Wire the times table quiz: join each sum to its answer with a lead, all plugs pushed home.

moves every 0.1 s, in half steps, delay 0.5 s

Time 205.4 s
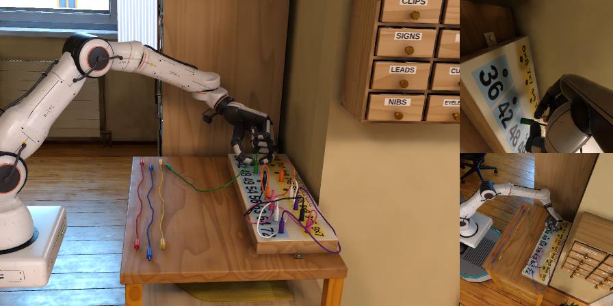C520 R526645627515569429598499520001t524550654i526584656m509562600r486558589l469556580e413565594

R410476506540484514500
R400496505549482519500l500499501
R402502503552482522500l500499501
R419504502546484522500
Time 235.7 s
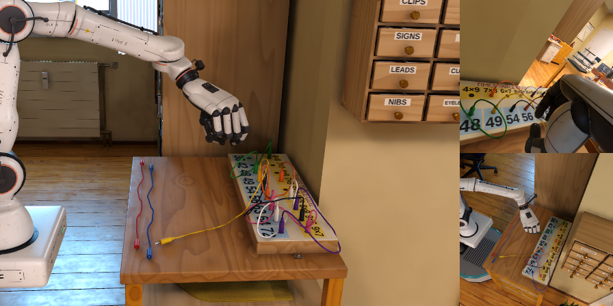C520 R502623599518598499579485441003t524549654i525585657m509562605r486557594l470556585e379540558

R474504466524574502500
R473504468522574502500
R473502468520574503500
R473502468517576505500
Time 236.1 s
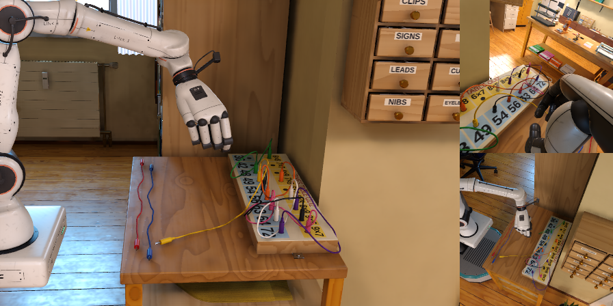C520 R496624592523596514539504408003t524549654i525585657m509562605r486557594l470556585e379540558

R471502468515580506500
R471504468513578507500
R472504466511580507500
R470502463508582510500
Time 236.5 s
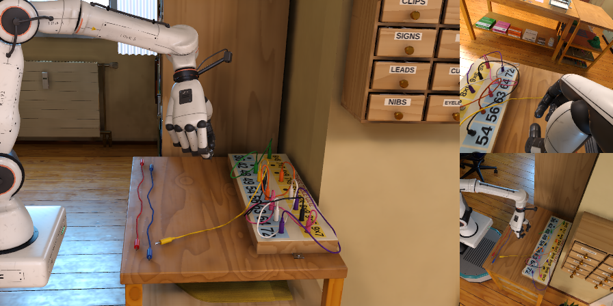C520 R491624585532593517485523404003t524549654i525585657m509562605r486557594l470556585e382540558

R468504463507582514500
R468506457506584516500
R464510449503586519500
R459518442499588527500
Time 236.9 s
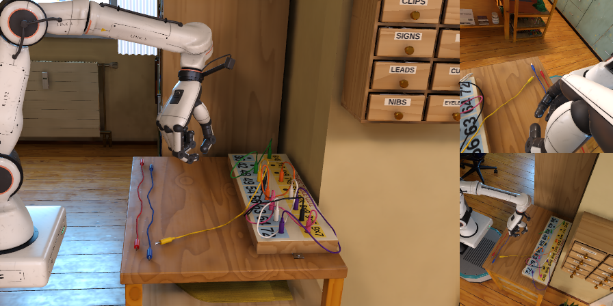C520 R485625578537593506433531432003t524549654i525585657m509562605r486557594l470556585e387541559

R456526439498586532500
R456538437498574532500
R462546440497556528500
R470546457497532518500
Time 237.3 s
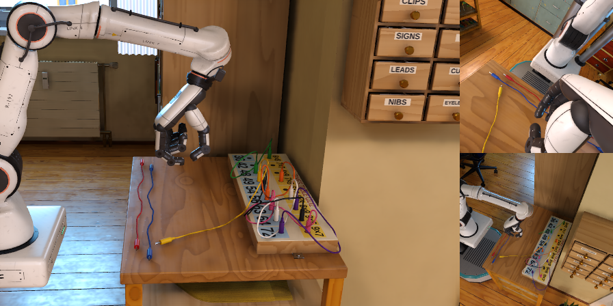C520 R476626568524596488403523494003t524549654i525585657m509562605r486557594l470556585e394543557

R476538473
R487520488
R495504495
hold
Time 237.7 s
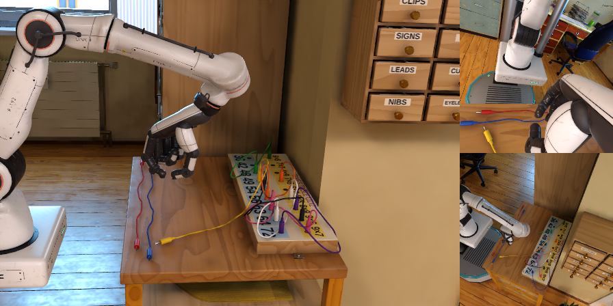C520 R467633556496598481410505543003t524549654i525585657m509562605r486557594l470556585e401545553

hold
R499500496509492498500
R500500492518482494500
R501498488527472491500
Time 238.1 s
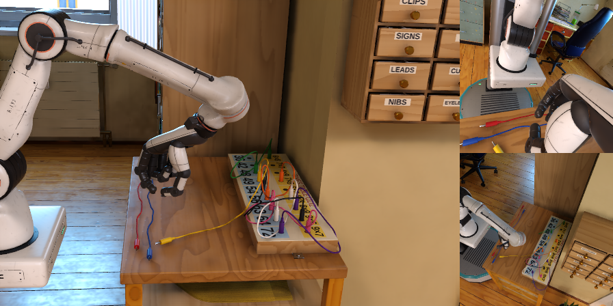C520 R463639551489597481414500551003t524549654i525585657m509562605r486557594l470556585e403546550

R502498486535464486500
R502500484541458484500
R500500484546452483500
R501502482546450481500
R502504484547450479500
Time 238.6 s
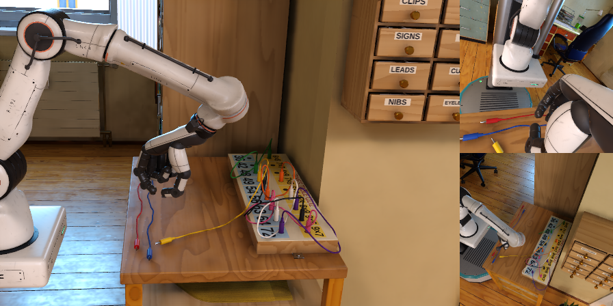C520 R463640550492599487411499546003t524549654i525585657m509562605r486557594l470556585e402546549

R504504486545452479500
R504504486545452479500
R504506486545450479500
R505506487543450476500
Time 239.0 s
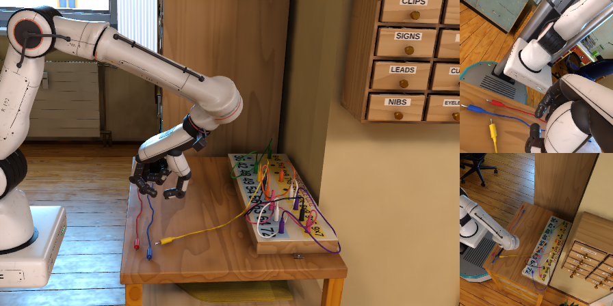C520 R464640549502599517401500515003t524549654i525585657m509562605r486557594l470556585e399545547

R507506489544450474500
R506506491544448472500
R506508491544448472500
R508506494544448472500
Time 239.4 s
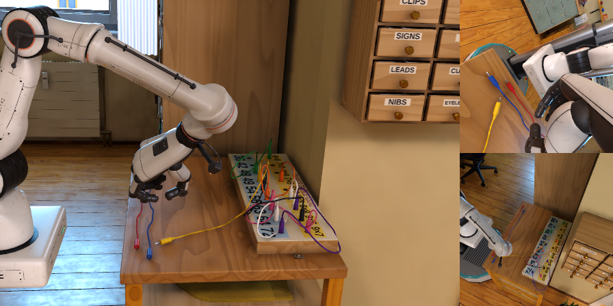C520 R465640548504585552403516481003t524549654i525585657m509562605r486557594l470556585e398544544

R507506496545448470500
R509506498543446468500
R509506498544444466500
R510504501542444465500
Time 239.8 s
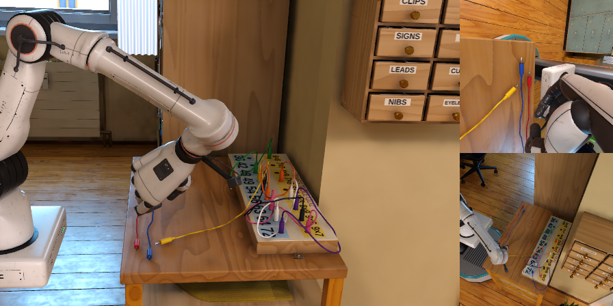C520 R466640547491562578421544456003t524549654i525585657m509562605r486557594l470556585e402546540

R510502503543442464500
R509502504543440464500
R509500504543440464500
R509500506541438461500
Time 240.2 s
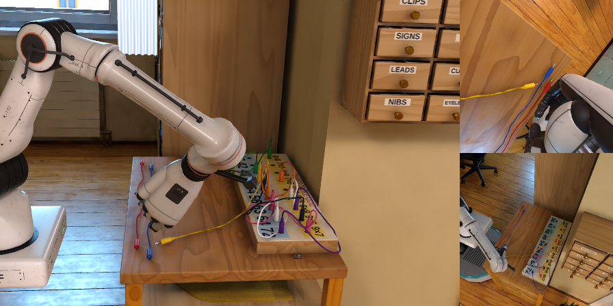C520 R467641546463534587458577452003t524549654i525585657m509562605r486557594l470556585e411551535

R508498508542436459500
R506496510541436461500
R504494509541434463500
R503494511541432461500
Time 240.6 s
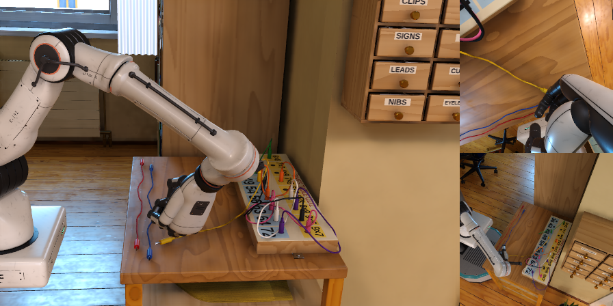C520 R468641546436521574494595469003t524549654i525585657m509562605r486557594l470556585e416555534

R501492511541432463500
R498492508543430464500
R498492508542432465500
R497492505540434467500
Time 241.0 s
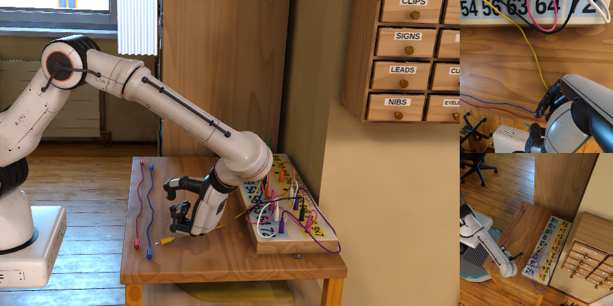C520 R469641545411524538531594513003t524549654i525585657m509562605r486557594l470556585e421558536

R495494505540434467500
R493494502542432467500
R494494498541434469500
R494494498541434469500
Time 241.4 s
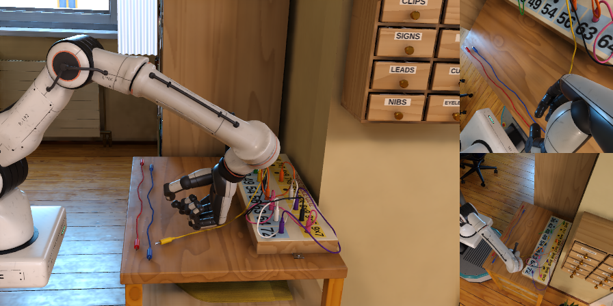C520 R469641545409541504536576554003t524549654i525585657m509562605r486557594l470556585e421558539

R493496496539436471500
R493496494539438471500
R494500490540440473500
R497506487538444475500
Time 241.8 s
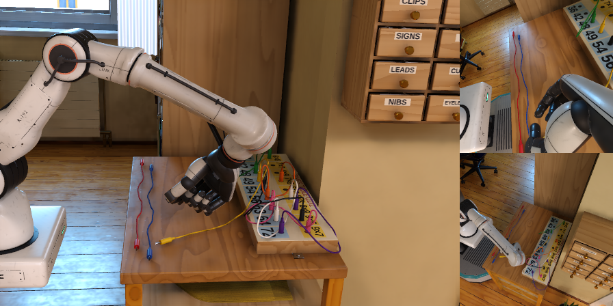C520 R469641545428565477514547587003t524549654i525585657m509562605r486557594l470556585e418555542

R509532480526466488500
R519556474514488504500
R518562478505500512500
R509550488502502509500
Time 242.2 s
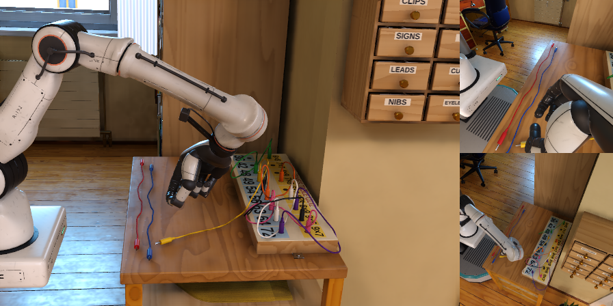C520 R470642544460587472474519595003t524549654i525585657m509562605r486557594l470556585e412551544

R503526495499502504500
hold
R498498499
hold
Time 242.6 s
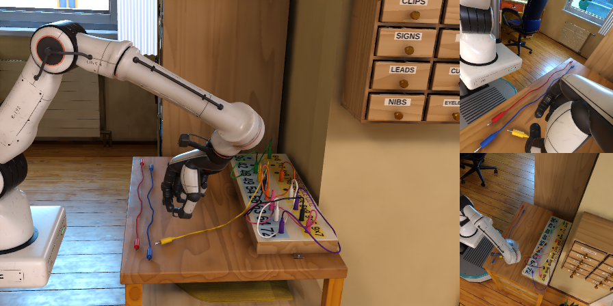C520 R474651540474595483450502587003t524549654i525585657m509562605r486557594l470556585e418555541

hold
hold
R494500498502502499500
R487502493504506493500
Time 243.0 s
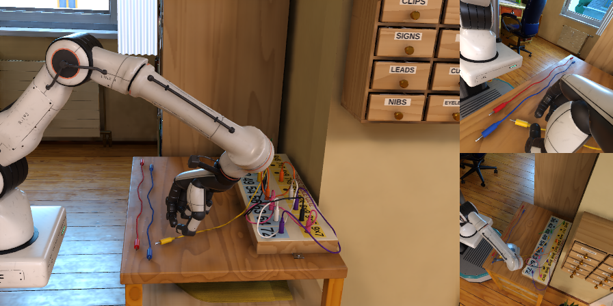C520 R474655539471594483451500587003t524549654i525585657m509562605r486557594l470556585e420557540

R483504487505508489500
R478510488505510487500
R482516489505508487500
R487518493504506491500
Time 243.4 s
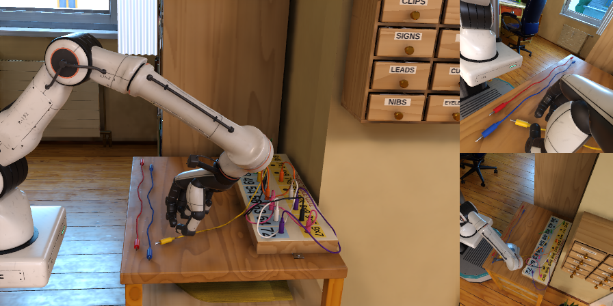C520 R474656539471594483451500587003t524549654i525585657m509562605r486557594l470556585e420557540

R493518496
R496516499
R498512499
hold
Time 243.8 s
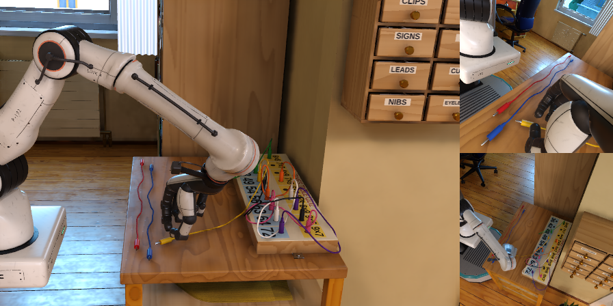C520 R471658537477597489457501590003t524549654i525585657m509562605r486557594l470556585e415553538

Rt500504500i500495500
hold
Rt500504500i501495500
Rt500503500i501494500
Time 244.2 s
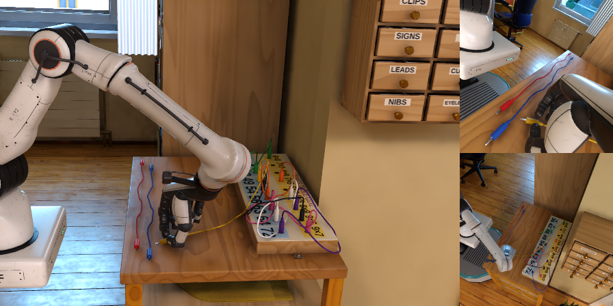C520 R470662536480597490459500591003t524549654i525585657m509562605r486557594l470556585e413553537

Rt501502499i501496498m499500499r500500499l501500499
Rt501505497i501493496m500500495r500500496l501500496
R498500499t501509495i501491494
Rm500500495r500500496l501501496
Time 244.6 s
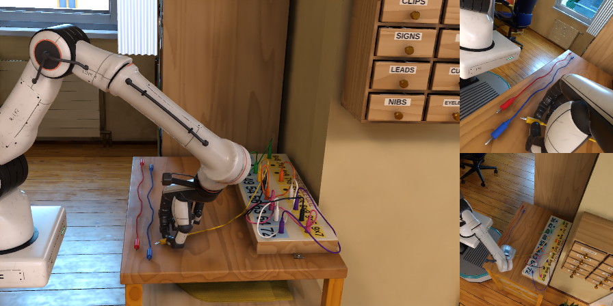C520 R470663536480597490459500591000t524552655i526581657m509562605r486557594l470556585e414553537

R498500499t501511495i502491495m500500496r500500496l501501496
R498502499m500500496r500500496
Rm500500496r500501496l500501497
Rm500500496r500501496l500501497
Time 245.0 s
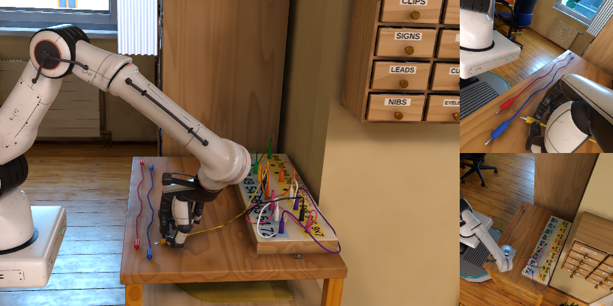C520 R470663536480597490459500591000t525552654i526579656m509562602r486557591l470556582e414553537

Rm500500496r499501496l500501497
Rm500500496r499501496l500501497
Ri501491496m500501496l500501497
hold
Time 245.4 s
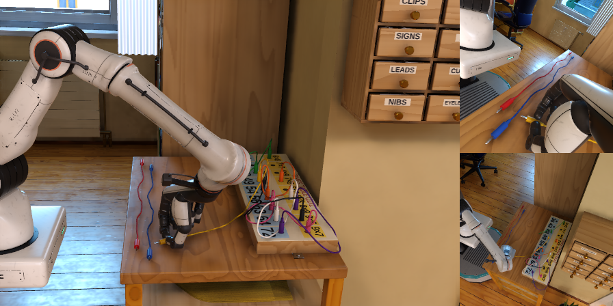C520 R470663536480597490459500591000t525553654i526579656m509562597r486557586l470557578e414553537

Rm500501498r500502499l500501499
hold
R499490502t501512494i502489494r500502499
R499472502t501513494i502488494r499502499
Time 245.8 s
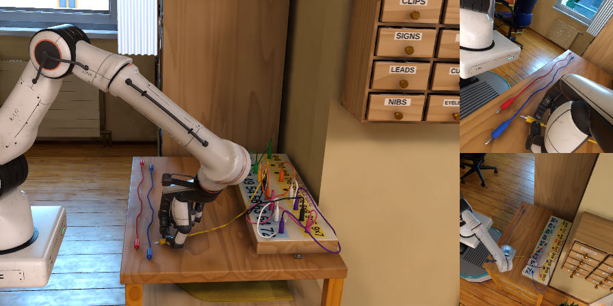C520 R470663536480597490459500591000t525553654i526579656m509563592r486558581l470559574e414553537

R507450512501502498500
R518432527503506497500
R531426541504508493500
R540424554504512491500
R540424560505516489500
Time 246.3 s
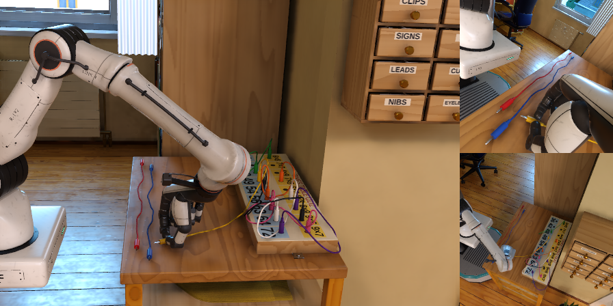C520 R470662536480597490459500591000t525553654i526579656m509564589r486560580l469560573e413553537

R540424560504520485500
R542424561506524479500
R540430560507526475500
R541436564508530471500
